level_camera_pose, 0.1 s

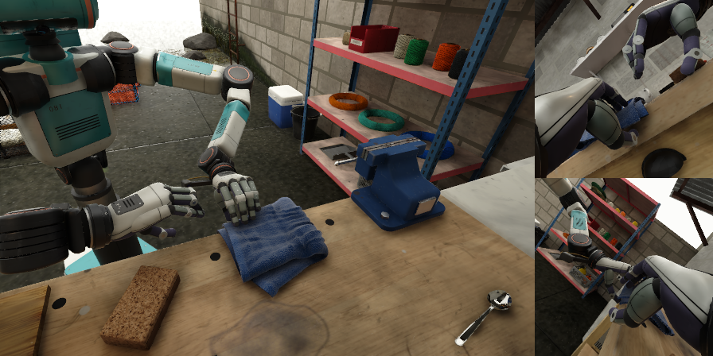R -156 373 389, 45 81 38, 62 -59 52, 51, tips 15 15 122, 21 80 123, 4 81 123, -13 81 120, -28 82 106. L -54 401 404, 33 51 -80, -20 86 47, 48, tips 15 -15 122, 21 -78 123, 4 -79 123, -13 -79 119, -28 -81 106. Camera 566, 1 58 82, 100 -2 0
R461593347545581538562441552051t500500500i500500500m500500500r500500500l500500500 L486600351533551420480586547048t500500500i500500500m500500500r500500500l500500500

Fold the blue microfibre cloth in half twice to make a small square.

R461593348545581538562441552051 L486599352533551420480586547042t500498500i500505500m500505500r500505500l501502501
